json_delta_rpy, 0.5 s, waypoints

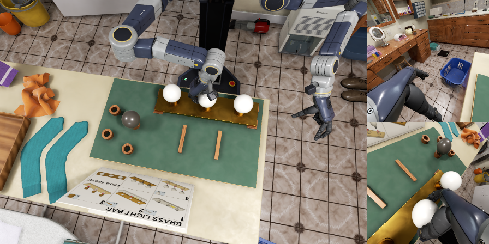R 417 6 996, -5 42 -91, 12 -90 -42, 74, tips 14 4 125, 24 92 126, 6 92 125, -10 43 56, -22 41 51. L 505 396 1016, 31 -29 -91, -67 -74 1, 96, tips 15 11 124, 24 -102 126, 6 -104 125, -10 -40 66, -21 -39 60. Base. Camera 840 16 1895, -32 -10 -94, -13 99 -6

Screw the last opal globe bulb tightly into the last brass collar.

{"right": {"position": {"x": 0.0, "y": -0.6, "z": 0.1}, "rotation": {"roll": -0.1, "pitch": 0.2, "yaw": 3.5}, "grip": 0.82, "thumb": {"thumb_x": -0.3, "thumb_y": -3.5, "thumb_z": 0.1}, "index": {"index_x": 0.0, "index_y": 3.0, "index_z": 0.0}, "middle": {"middle_x": -0.1, "middle_y": 3.0, "middle_z": 0.2}, "ring": {"ring_x": -0.3, "ring_y": -0.5, "ring_z": 0.1}, "little": {"little_x": 0.7, "little_y": -1.1, "little_z": 1.3}}, "left": {"position": {"x": 0.0, "y": -0.5, "z": 0.3}, "rotation": {"roll": 0.1, "pitch": 0.0, "yaw": 0.0}, "thumb": {"thumb_x": 0.1, "thumb_y": 0.0, "thumb_z": 0.1}, "index": {"index_x": 0.0, "index_y": -1.3, "index_z": -0.6}, "middle": {"middle_x": 0.0, "middle_y": -0.1, "middle_z": 0.0}, "ring": {"ring_x": -0.1, "ring_y": -0.9, "ring_z": -0.5}, "little": {"little_x": 0.5, "little_y": 0.1, "little_z": -1.6}}, "base": {"forward": 0.0, "left": -0.1, "turn_left": 0.0}}
